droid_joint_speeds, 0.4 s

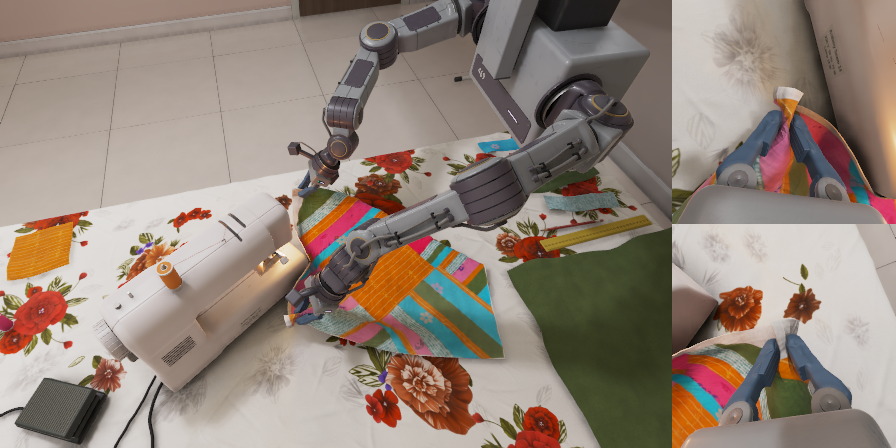R joints 79 2 78 63 56 35 148, 521 -29 67, 58 -3 -82, -6 -100 0, 3. L joints 98 27 32 67 21 4 150, 572 311 67, 57 8 -82, 15 -99 0, 3. Torso joints 318. Base. Camera 566 673 841, -11 -60 -80, -98 19 -1

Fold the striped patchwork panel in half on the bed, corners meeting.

[0.49, 0.52, 0.21, 0.81, 0.24, -0.29, -0.21, 1.00, 0.85, 0.33, -0.03, 0.85, 0.33, 0.07, -0.10, 0.93, 0.000, 0.000, 0.000, 0.000]
